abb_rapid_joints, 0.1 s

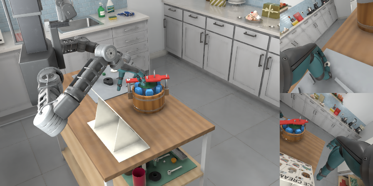R joints 93 96 -57 123 -82 85 -160, 401 -400 394, 0 0 -100, 98 17 0, 96, tips 15 -12 123, 21 106 124, 4 106 125, -13 107 122. L joints 71 52 -93 80 74 -34 20, 645 282 4, -3 -9 -100, -96 28 0, 10, tips 17 -26 106, 19 -57 108, 7 -44 68, -10 -41 60. Torso joints 378. Base. Camera 140 -1526 1035, 23 83 -51, 95 -29 -6
T_ROB_R: MoveAbsJ [92.7,95.6,-57.1,123.3,-82.5,84.8,-159.8], vmax, fine, tool0;
T_ROB_R: g_MoveTo 96.0;
T_ROB_R: Set_thumb [15.0,-12.1,123.1];
T_ROB_R: Set_index [21.1,105.7,124.2];
T_ROB_R: Set_middle [4.0,106.3,125.3];
T_ROB_R: Set_ring [-12.5,106.7,121.6];
T_ROB_L: MoveAbsJ [71.3,51.6,-93.1,80.0,74.2,-33.6,20.1], vmax, fine, tool0;
T_ROB_L: g_MoveTo 9.6;
T_ROB_L: Set_thumb [17.3,-26.1,106.4];
T_ROB_L: Set_index [18.6,-57.4,107.9];
T_ROB_L: Set_middle [6.7,-44.0,67.6];
T_ROB_L: Set_ring [-10.4,-41.1,59.8];
Set_torso [377.6];
Set_base [0.0,0.0,0.0];

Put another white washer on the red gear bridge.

T_ROB_L: MoveAbsJ [72.0,52.3,-92.6,80.9,74.3,-34.7,20.2], vmax, fine, tool0;
T_ROB_L: g_MoveTo 0.0;
T_ROB_L: Set_thumb [17.0,-27.8,105.1];
T_ROB_L: Set_index [19.5,-52.6,105.6];
T_ROB_L: Set_middle [6.7,-44.0,65.0];
T_ROB_L: Set_ring [-10.4,-41.7,58.2];
